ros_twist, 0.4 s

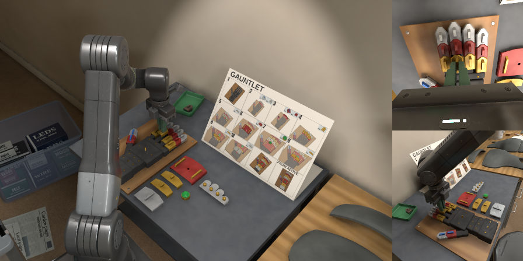R 518 310 64, 0 -1 -100, 5 -100 1, 5. Base. Camera -113 -556 1057, 49 53 -69, 73 -68 0

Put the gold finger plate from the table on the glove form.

twist: {linear: {x: -0.001, y: 0.001, z: -0.040}, angular: {x: -0.01, y: -0.02, z: 0.02}}
gripper: {position: 0.000}
cmd_vel: {linear: {x: 0.000, y: 0.000}, angular: {z: 0.000}}
